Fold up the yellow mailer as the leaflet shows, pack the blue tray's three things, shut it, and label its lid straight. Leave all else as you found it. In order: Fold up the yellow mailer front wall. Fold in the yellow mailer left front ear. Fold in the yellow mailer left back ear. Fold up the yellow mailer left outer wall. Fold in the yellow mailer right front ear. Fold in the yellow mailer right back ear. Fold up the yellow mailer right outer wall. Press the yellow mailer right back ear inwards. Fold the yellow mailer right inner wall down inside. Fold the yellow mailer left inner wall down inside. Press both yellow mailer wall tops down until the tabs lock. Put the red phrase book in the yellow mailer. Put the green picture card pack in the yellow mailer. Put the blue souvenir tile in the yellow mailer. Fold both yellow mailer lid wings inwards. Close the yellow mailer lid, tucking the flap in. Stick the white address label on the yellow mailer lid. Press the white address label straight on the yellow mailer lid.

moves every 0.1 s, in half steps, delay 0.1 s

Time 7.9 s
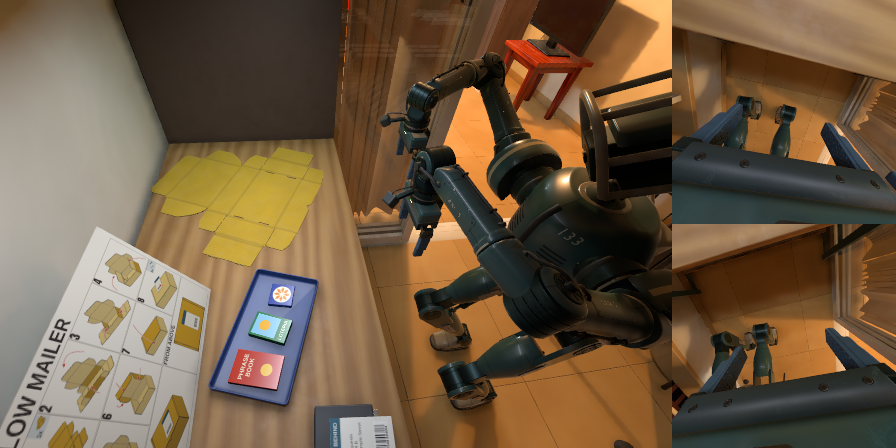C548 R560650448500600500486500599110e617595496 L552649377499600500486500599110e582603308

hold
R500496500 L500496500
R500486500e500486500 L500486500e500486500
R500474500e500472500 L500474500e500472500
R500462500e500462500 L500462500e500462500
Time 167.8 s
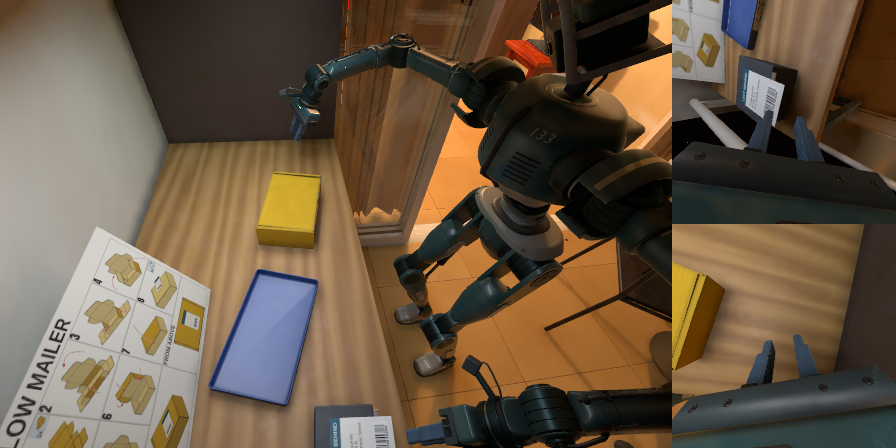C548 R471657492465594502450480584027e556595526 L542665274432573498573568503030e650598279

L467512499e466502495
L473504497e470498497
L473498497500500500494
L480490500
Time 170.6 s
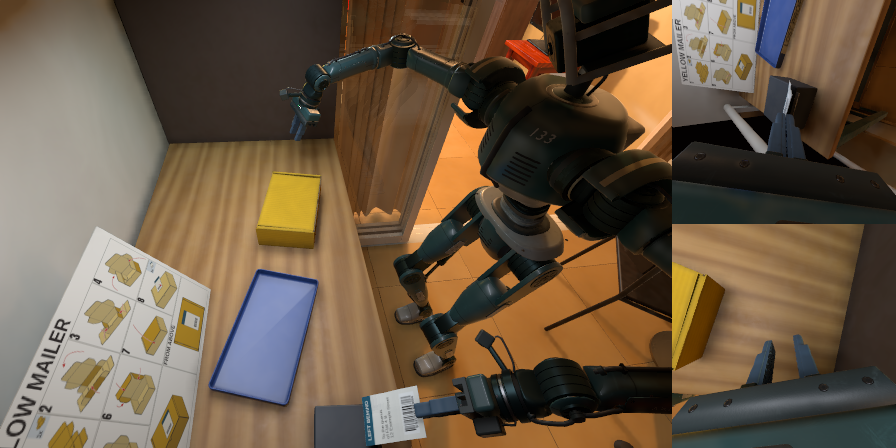C548 R471657492465594501450480584027e556595526 L541650284420560499560580501000e658597281

L472500560500502517500
L472500560500502517500
L472498560500502520500
L471498566500502520500
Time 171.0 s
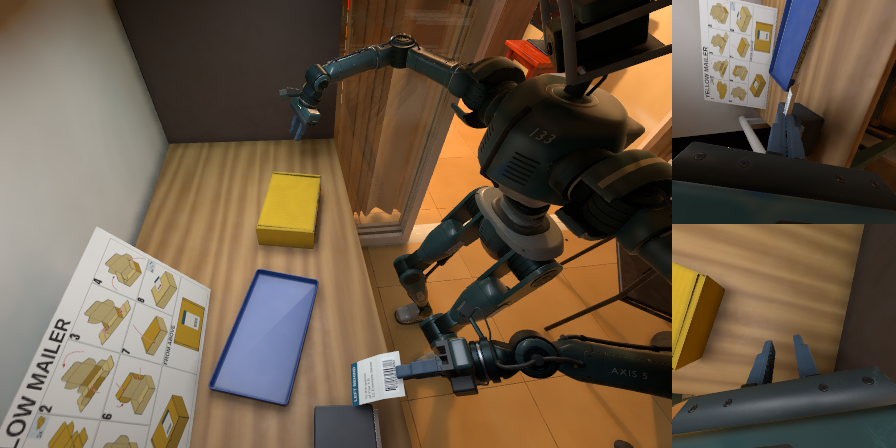C548 R471657492465594501450480584027e556595526 L535650299412548501548588500000e652598280

L466498575499502523500
L460498584501504524500
L461498589502504526500
L463498587500502527500
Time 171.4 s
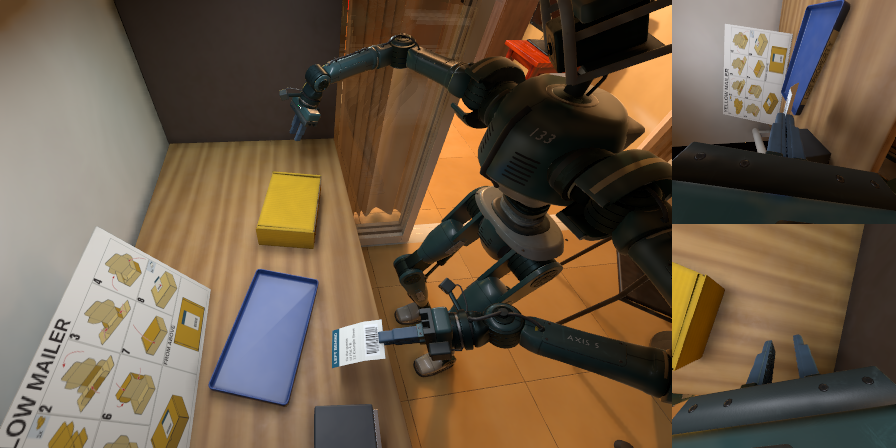C548 R471657492465594502450480584027e556595526 L528650315406534503534594499000e640602279

L463498587499502526500
L463500587500502520500
L463500585501502512500e417538526
L463502585e417532532
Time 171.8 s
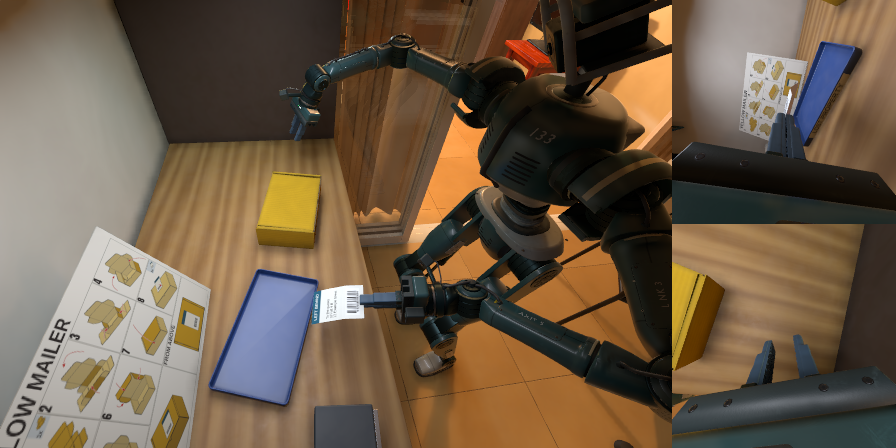C548 R471657492465594502450480584027e556595526 L520650335401516505516599499000e622613281

L463500587498500501500e414528539
L463502587e416526545
L463500587
L464500586
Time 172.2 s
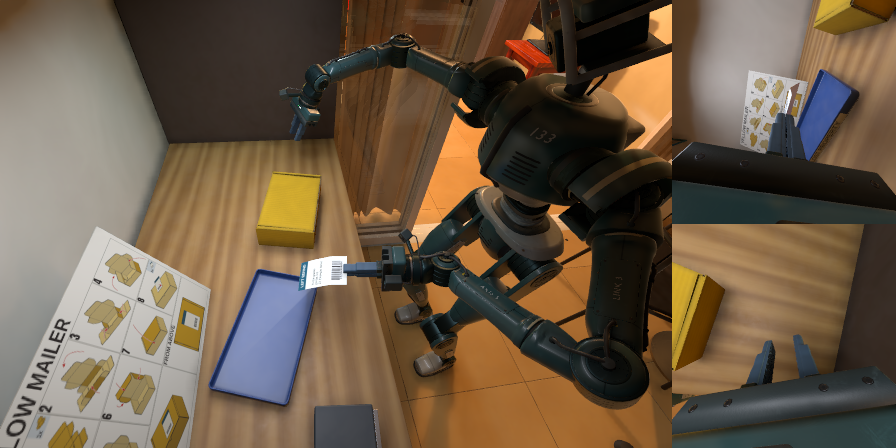C548 R471657492465594501450480584027e556594526 L511650354401514505513599499000e604619290

L464502586
L463502587e432518563
L463500587e434512569
R497494482498506497500 L464498586
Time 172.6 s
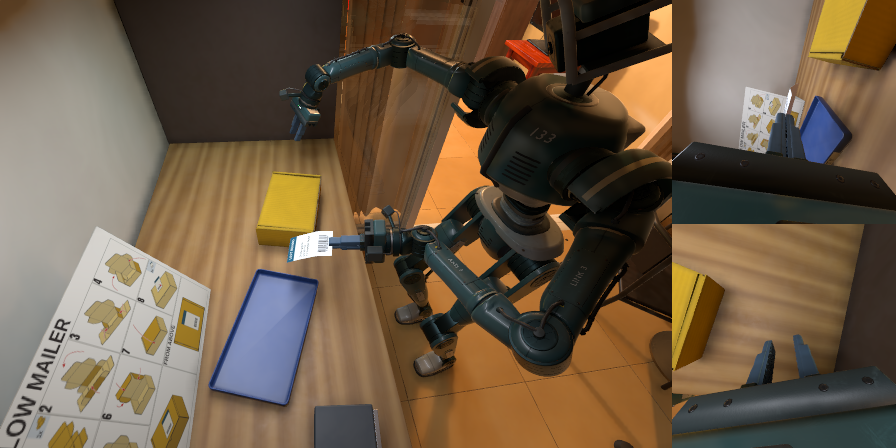C548 R471657492465594502450480584027e556594526 L503650373401513505513599499000e588625303

R492484442496516491500 L464500586
R488476410495522486500 L464502586
R485474399497526485500 L464502586e455506580
R486474401497526485500 L464500586
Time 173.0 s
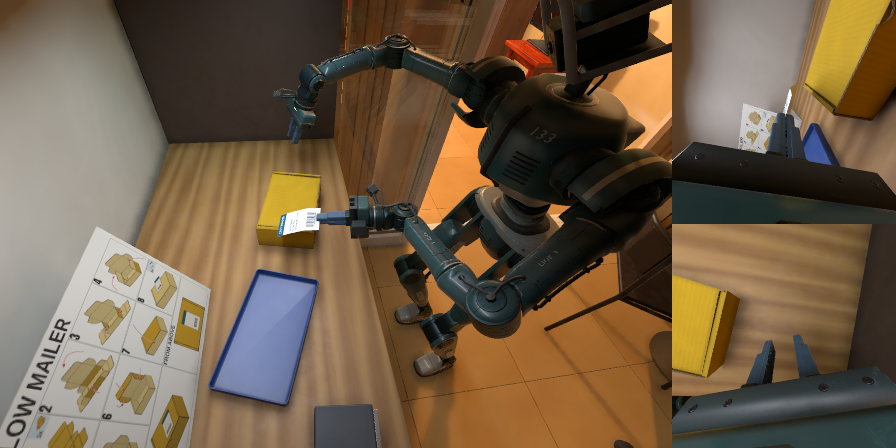C548 R470654481471596502458485589027e549593519 L495650392401513505513599499000e576629320

R488474402494526485500e446484420 L464498586
R491478400494528485500e454484417 L463500587500502497500
R497486398494528485500e455490412 L463500587
R501494397494526485500 L475512578
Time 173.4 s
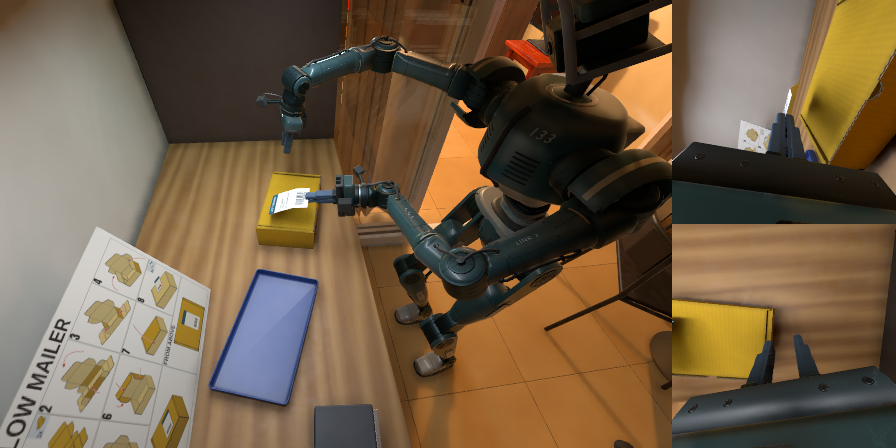C548 R467649459483598503476492597027e537590501 L487650411401514505514599499000e569629339

R504498398495526486500 L497536560
R508502397495526486500 L509546536500500500500
R508502400495524486500 L507524512
R508502420496520488500 L502506503
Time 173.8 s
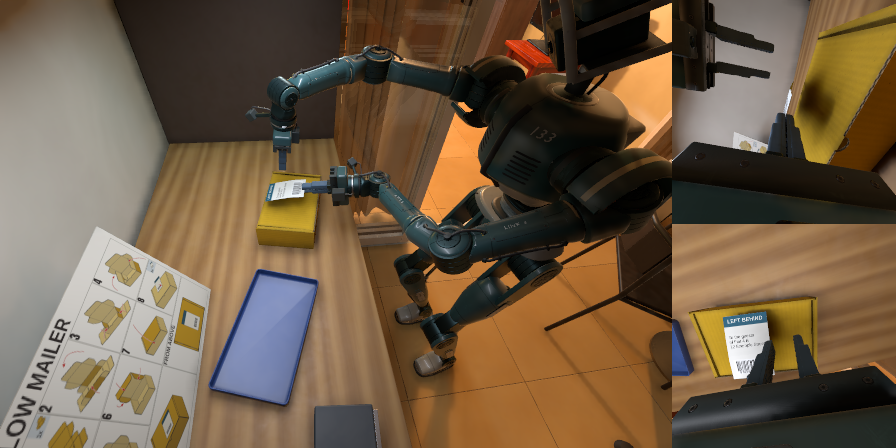C548 R468648437494600502496498600027e530591482 L484656424401514505514599499000e568632354

R505502456498510494500
R500500487499504498500
L500500500
hold
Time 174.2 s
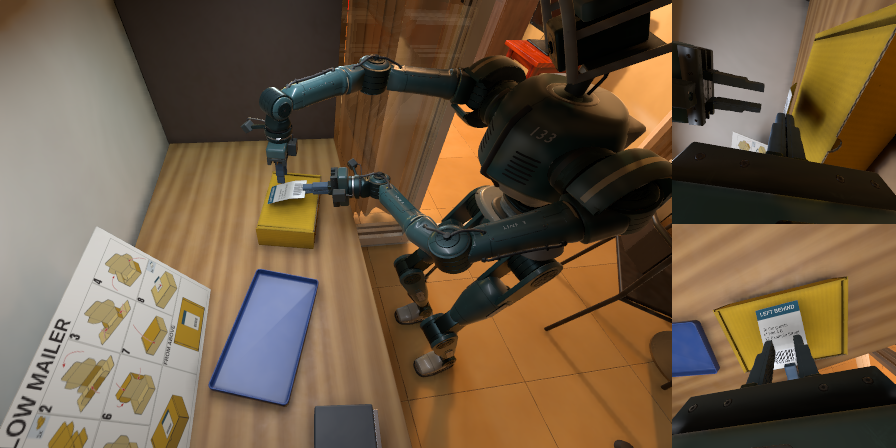C548 R469648425500600500506500600027e529592471 L485656425401514505514599499000e569632354

hold
hold
R488522501 L507508502
R478544501 L514518505500502500500
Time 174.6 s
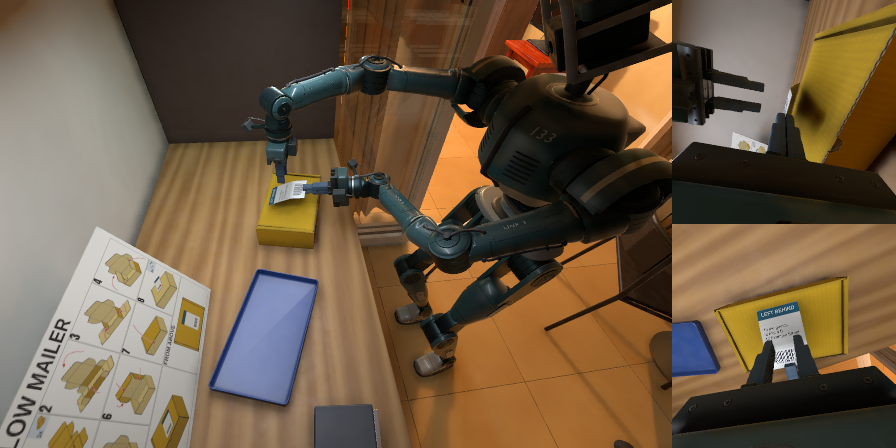C548 R469648425500600500506500600027e529592471 L485656425401514505514599499000e569632354

R477556499500498500500 L512526503
R482554499 L506528501
R487554500 L502528499
R491554502 L500526500
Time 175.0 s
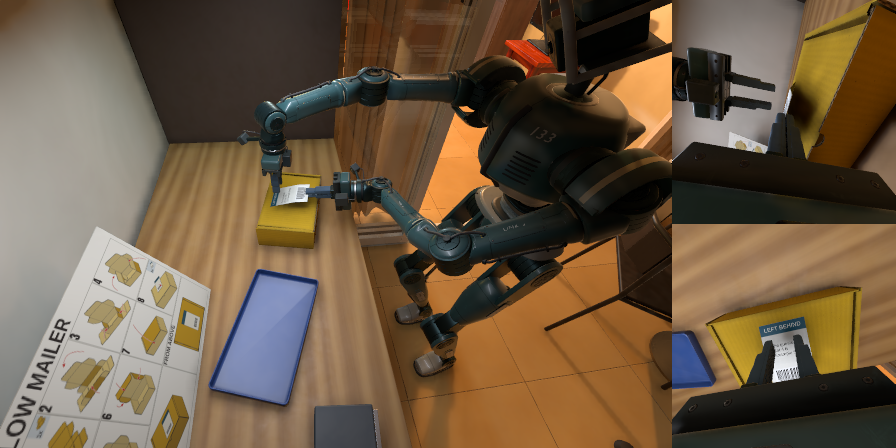C548 R464659425500600500505500600027e529598464 L487661425401514506514599499000e570635355

R496538501 L500516500
R499522498 L501506502
R500514500
R500512500
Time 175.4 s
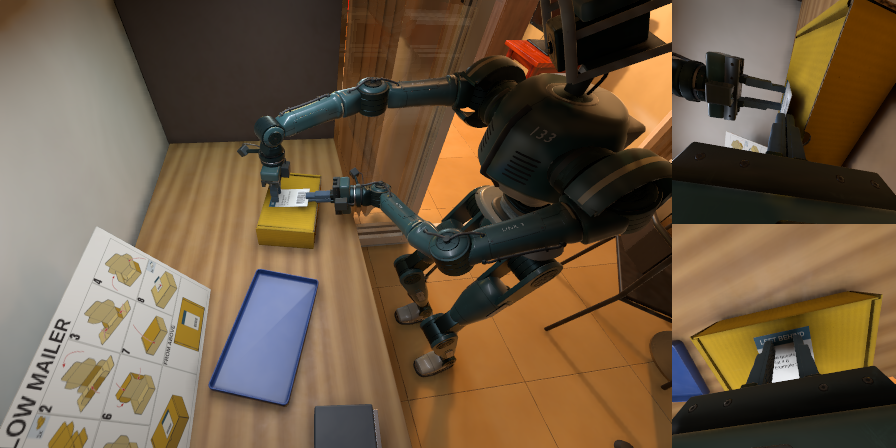C548 R463667425500600500505500600027e529603461 L487665425401514506514599499000e571636356

R498510501
hold
hold
L500498500500500500511
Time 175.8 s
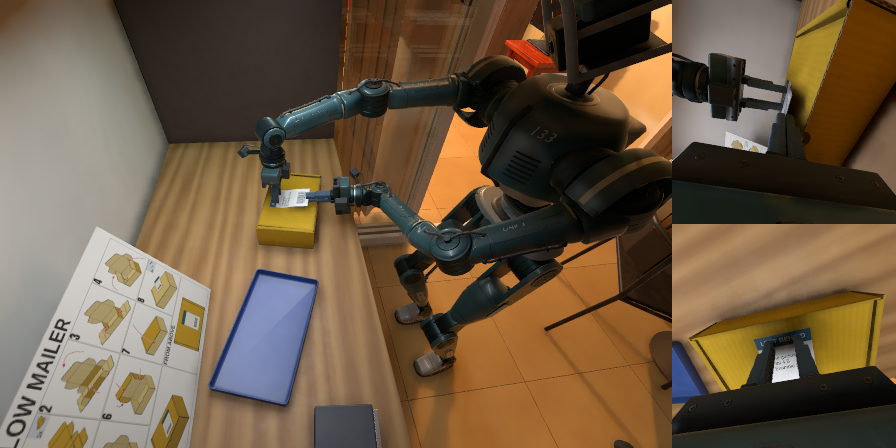C548 R463668425500600500505500600027e529603460 L487665425401514506514599499000e571636356

R500508500 L502494499
L509494498
L518498497
L523500488e499500478
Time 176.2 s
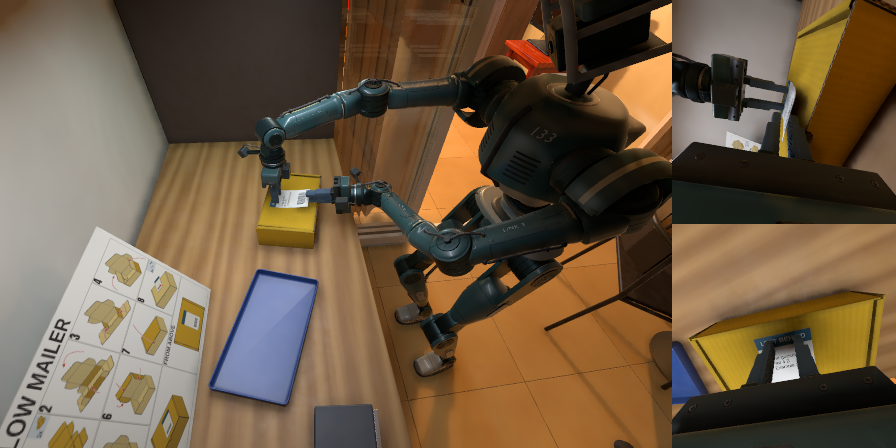C548 R463668425500600500505500600027e529603460 L488664425401514506514599499011e571636355

R501504502e498494504 L524498472
R510494500 L513490441
R520486500 L503482413
R526496498 L497478405500500493500
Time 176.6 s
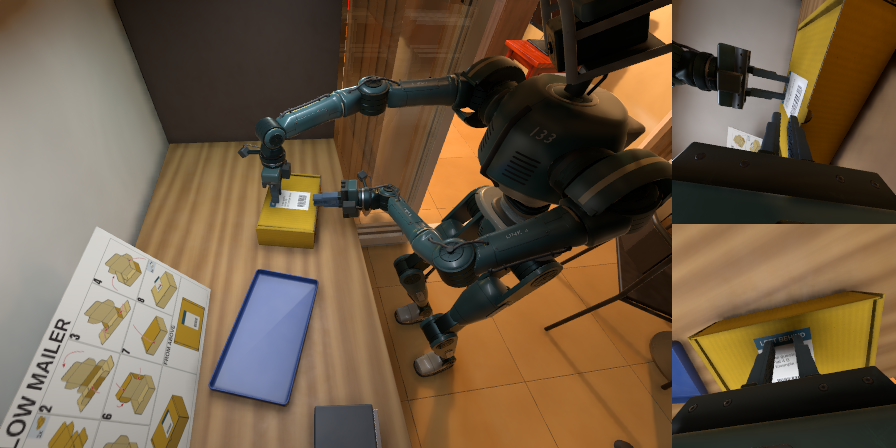C548 R464668425500600500505500600027e529602462 L492663418401514506514599499011e571636346

R526514498 L494480408499500486539e506464414
R516518501 L490482416499500476500e503452420
R506504501 L491484420499500468500e505446429
R514494502 L490484423499500466500
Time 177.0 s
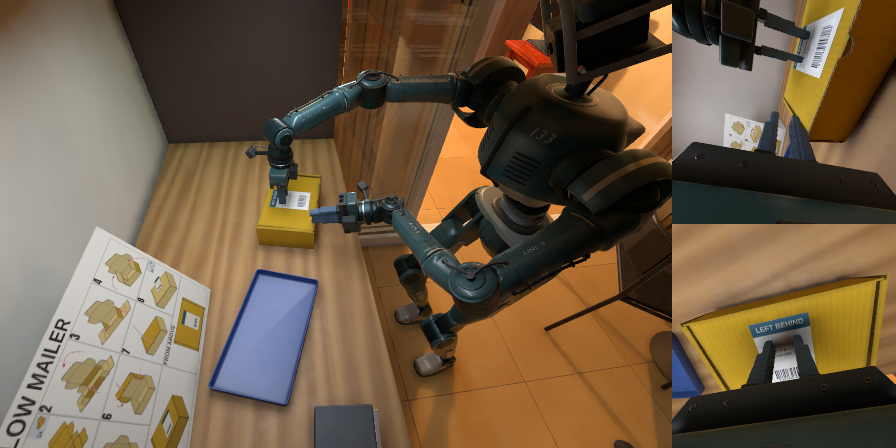C548 R469668425499600500505500600027e529601469 L491659398403525506525597499021e573629327

R523486501 L490482423498500464500
R526496498 L492482422498500464500
R525516497 L492484422500500463500
R514518499 L492484422500500463500
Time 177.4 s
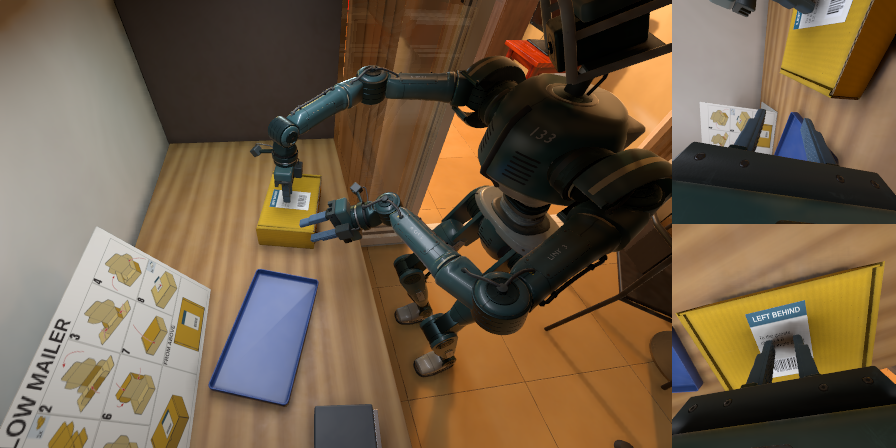C548 R473667425500600500505500600027e529600474 L489655381413549505549587497050e575616314

R506504501 L492484429499500466500e507438472
R513494500 L496490458499500478500
R523486501 L499498486
R524496499 L502502499
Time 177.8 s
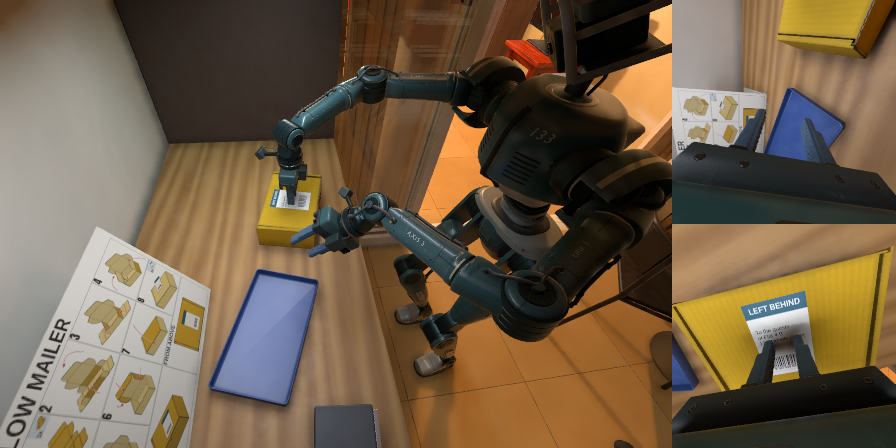C548 R476668425500600500505500600027e529601476 L487652366426568505567574497050e577605307

R523516498e502498513
R514518499
R507504500
R514494499
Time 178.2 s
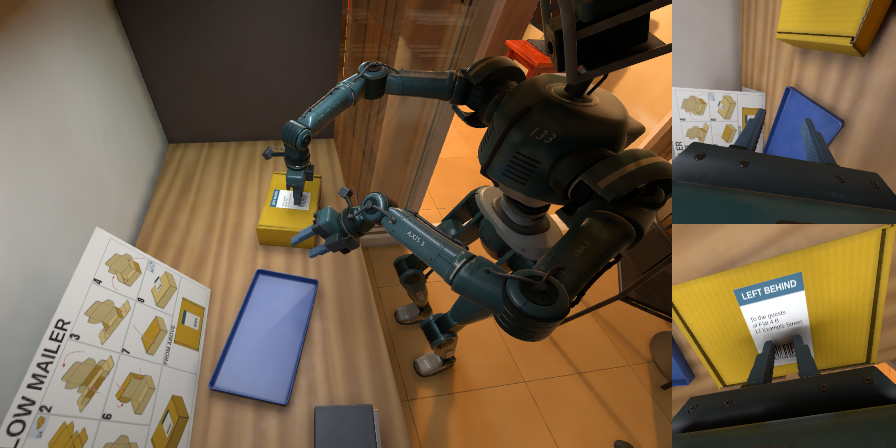C548 R480669425499600500505500600027e530599479 L488652366427568505568573497050e577604307

R522486499
R524496499
R524516499
R516518498
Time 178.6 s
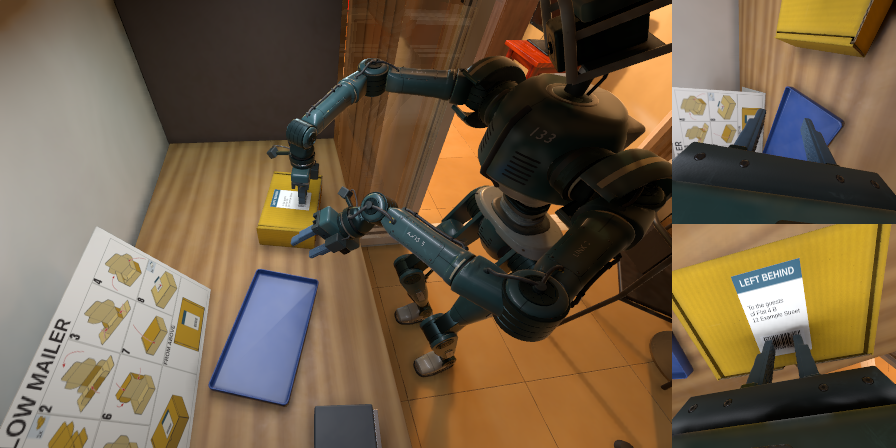C548 R484667425500600500505500600027e530599482 L488652366427568505568573497050e577604307

R504506499
hold
hold
R502462506499500498533
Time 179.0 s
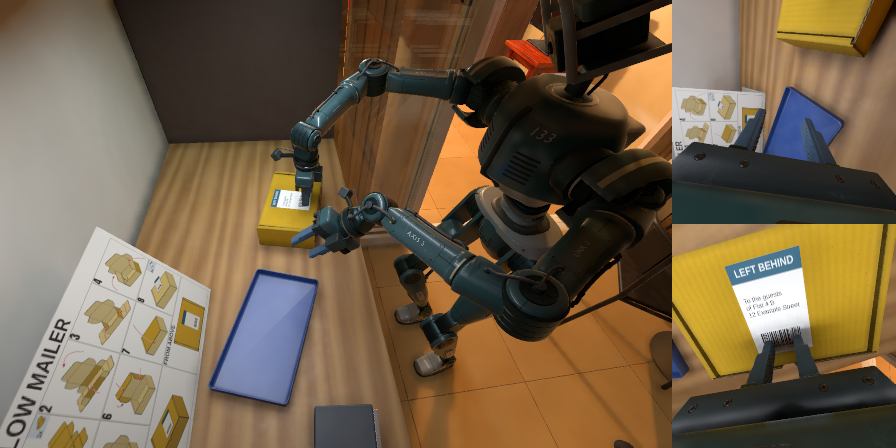C548 R486669424499600500505500600027e530599483 L488652366427568505568573497050e577604307

R502420516
R502414546500500500500e513458545
R503438578e521464562
R501456596
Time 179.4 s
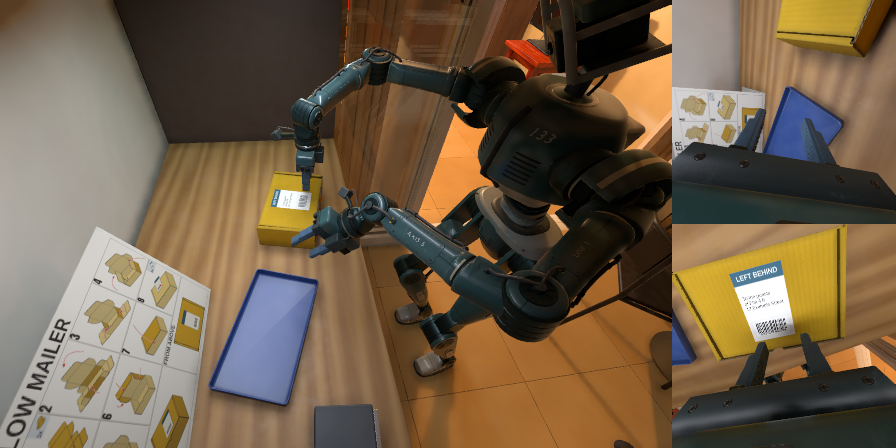C548 R486655432499600500505500600050e532593489 L488652366427568505568573497050e577605307

R502464603
R503468605
R502468603
R502468600
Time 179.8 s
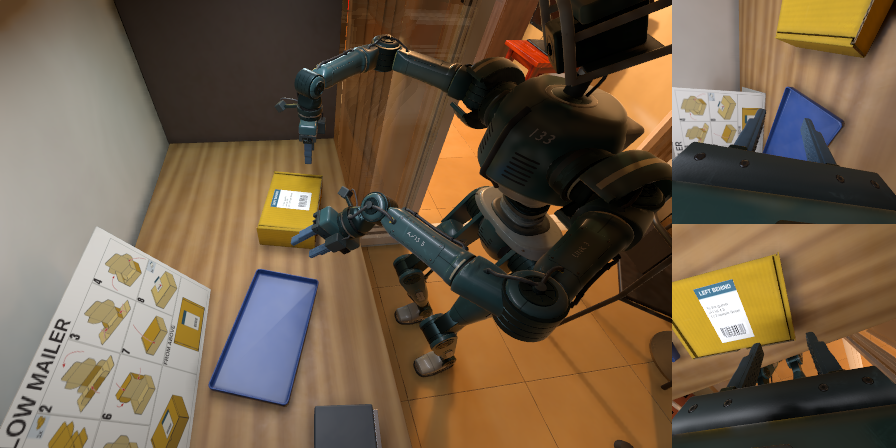C548 R487647454500600500505500600060e539590505 L488652366427568505568573497050e577605307

R503472592e537492550
R501482559e524488529
R499494523e511494512
hold
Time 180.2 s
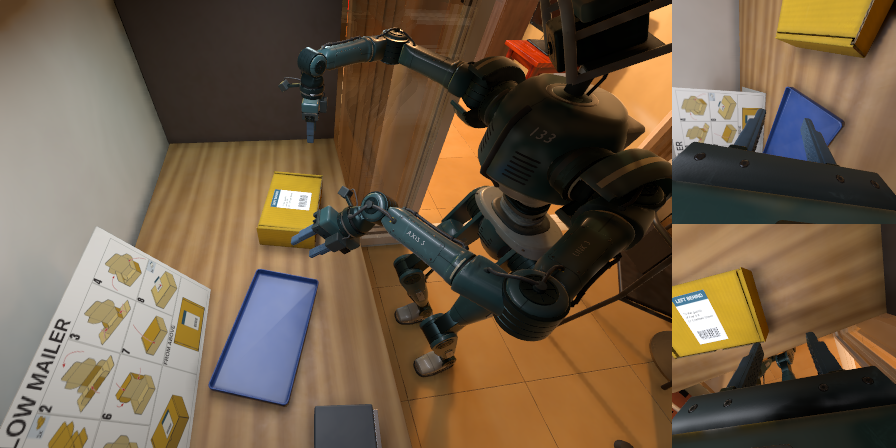C548 R487642470500600500505500600060e547588516 L488652366427568505568573497050e577604307

R500500500
hold
hold
hold
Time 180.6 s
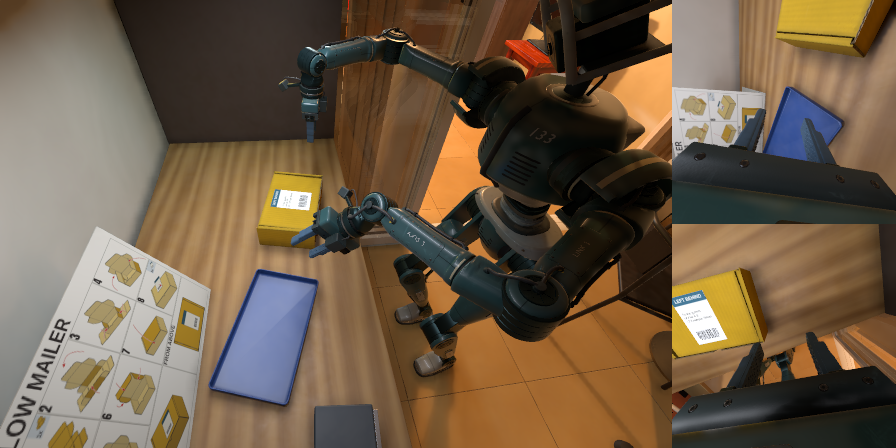C548 R487642470500600500505500600060e547588516 L488652366427568505568573497050e577605307

hold
hold
hold
hold
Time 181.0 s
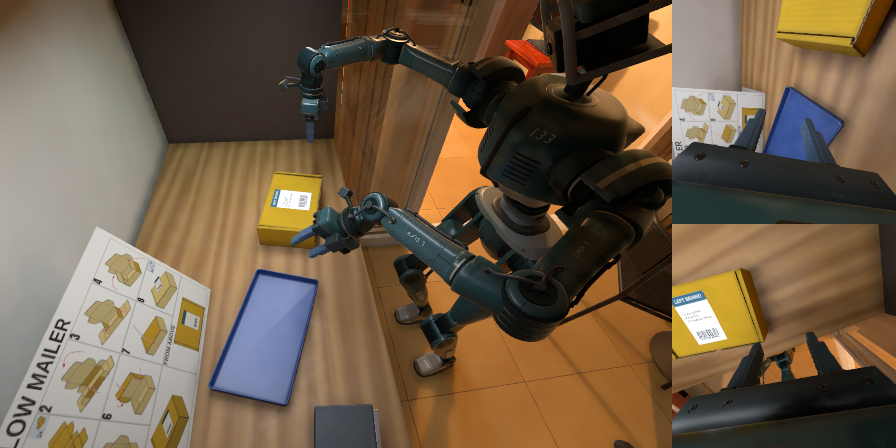C548 R487642470500600500505500600060e547588516 L488652366427568505568573497050e577605307

done
